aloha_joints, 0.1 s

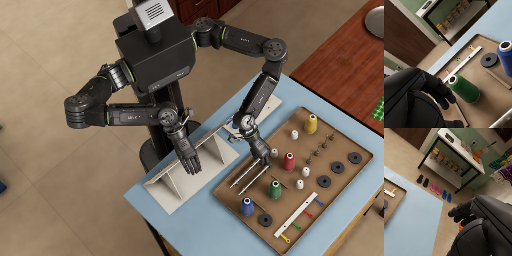R joints 130 38 -114 108 85 -68 71, 535 -119 427, 0 0 -100, 100 0 0, 81, tips 13 -10 103, 18 89 104, 3 90 105, -11 90 102, -24 88 86. L joints 92 39 -115 106 44 -65 96, 555 156 169, 0 0 -100, -98 -20 0, 23, tips 13 -21 105, 20 -57 105, 5 -57 105, -8 -34 56, -18 -33 50. Torso joints 767. Base. Camera 1224 -348 1763, -50 19 -84, 50 86 -11
[1.602, 0.686, -2.001, 1.844, 0.772, -1.137, 1.674, 0.29, 0.013, -0.021, 0.105, 0.020, -0.057, 0.105, 0.005, -0.057, 0.105, -0.008, -0.034, 0.056, -0.018, -0.033, 0.050, 2.275, 0.656, -1.998, 1.892, 1.486, -1.186, 1.245, 1.00, 0.013, -0.010, 0.103, 0.018, 0.089, 0.104, 0.003, 0.090, 0.105, -0.011, 0.090, 0.102, -0.024, 0.088, 0.086, 0.767, 0.000, 0.000, 0.000]

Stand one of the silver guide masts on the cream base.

[1.572, 0.667, -2.003, 1.815, 0.750, -1.129, 1.693, 0.29, 0.013, -0.021, 0.104, 0.020, -0.057, 0.105, 0.005, -0.058, 0.105, -0.009, -0.034, 0.055, -0.018, -0.033, 0.050, 2.274, 0.655, -1.998, 1.892, 1.486, -1.186, 1.245, 1.00, 0.013, -0.010, 0.103, 0.018, 0.089, 0.104, 0.003, 0.090, 0.105, -0.011, 0.090, 0.102, -0.024, 0.088, 0.086, 0.767, 0.000, 0.000, 0.000]
